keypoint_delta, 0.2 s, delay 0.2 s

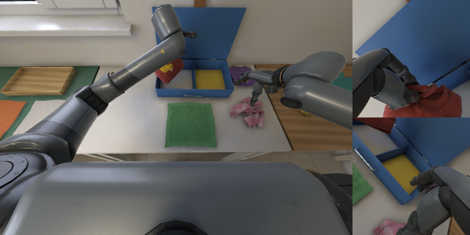R 295 398 324, 0 100 0, -27 0 96, 96, tips 17 -13 122, 29 106 123, 6 107 125, -18 107 121. L -15 350 556, 0 97 23, 1 23 -97, 2, tips 15 -36 124, 24 -54 125, 6 -55 126, -13 -47 121. Base. Head 0 63. Camera 570, 0 89 45, 100 0 0

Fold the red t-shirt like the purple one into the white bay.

R500500500t500500500i500499500m500500500r500500500 L479451474498495522498495513t505466484i498520491m500512493r501504498 B500500500
